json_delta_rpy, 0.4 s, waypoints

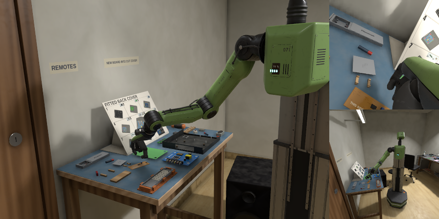R 420 -504 41, 0 0 -100, 3 -100 0, 30, tips 16 16 107, 16 78 108, 6 44 74, -10 41 66. Base. Camera 1009 553 534, -56 -80 -22, -81 58 -3

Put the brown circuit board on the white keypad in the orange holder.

{"arm": {"position": {"x": 1.0, "y": -0.5, "z": -43.4}, "rotation": {"roll": -0.1, "pitch": 0.0, "yaw": 0.0}, "thumb": {"thumb_x": -0.9, "thumb_y": 0.4, "thumb_z": 0.1}, "index": {"index_x": -0.1, "index_y": -0.1, "index_z": 0.0}, "middle": {"middle_x": 0.0, "middle_y": 0.2, "middle_z": -0.3}, "ring": {"ring_x": 0.0, "ring_y": 0.0, "ring_z": 0.1}}, "base": {"forward": 0.1, "left": 0.0, "turn_left": 0.0}}
